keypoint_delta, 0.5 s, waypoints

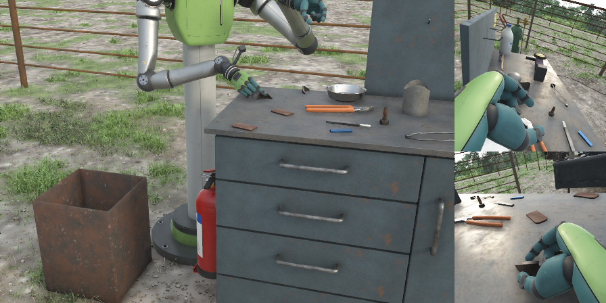R 139 508 1897, 79 60 -13, 0 -20 -98, 8, tips 15 30 124, 16 63 124, 7 43 72, -10 40 65, -21 39 58. L 320 227 1866, 6 58 -81, -98 20 7, 18, tips 15 -23 124, 15 -70 125, 7 -43 74, -10 -40 66, -21 -39 59. Camera 1409, 0 37 93, 100 0 0

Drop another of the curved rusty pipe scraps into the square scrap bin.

R500501500501500495501502504t500503501i500497501m500500502r500500500l500500501 L500500500t500500500i499501500m500500500l500500500
